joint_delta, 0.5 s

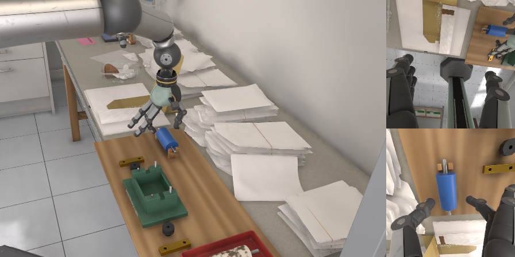R joints 95 8 -120 66 -66 16 -27, 620 -84 91, -1 -1 -100, -100 6 1, 57, tips 0 -39 145, 23 98 133, 0 37 147, -23 102 129. L joints 129 22 -123 98 -69 33 -108, 544 134 320, 0 0 -100, 0 -100 0, 126, tips 0 76 145, 23 -74 147, 0 -74 147, -23 -74 147. Torso joints 728. Base. Camera 174 -1005 726, 43 73 -53, 88 -48 6

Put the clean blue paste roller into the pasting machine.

R469483484452520501480487t500506499i500503498m500490498r500497503 B500500500
